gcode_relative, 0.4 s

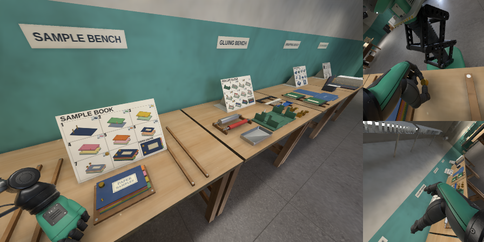R 202 -319 1459, 90 44 8, 41 -89 20, 96, tips 15 -12 123, 21 106 124, 4 106 125, -13 107 122, -28 104 102. L 293 290 848, 1 0 -100, 55 84 0, 6, tips 18 -31 106, 18 -61 108, 7 -44 66, -10 -42 59, -22 -41 53. Base. Camera 139 -9 1337, 85 -9 -53, -10 -100 1

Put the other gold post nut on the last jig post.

T2 G91 G1 X0.3 Y-0.9 Z3.5 A0.0 B0.0 C0.5 S3.5
